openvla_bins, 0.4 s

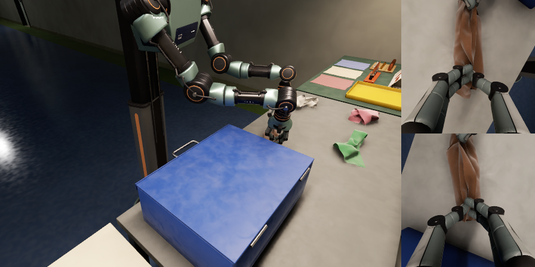R 319 27 1004, 9 61 78, 96 16 -23, 0, tips 0 -6 146, 12 1 147, -12 5 147. L 356 -45 1117, -17 96 24, -96 -21 18, 0, tips 0 5 146, 12 0 146, -12 -2 147. Base. Camera 1458, 0 -84 -54

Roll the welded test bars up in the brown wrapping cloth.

129 128 128 128 128 128 0 128 128 128 128 128 128 128 128 128 129 128 128 128 128 128 1 128 128 128 128 128 128 128 128 128 127 128 128
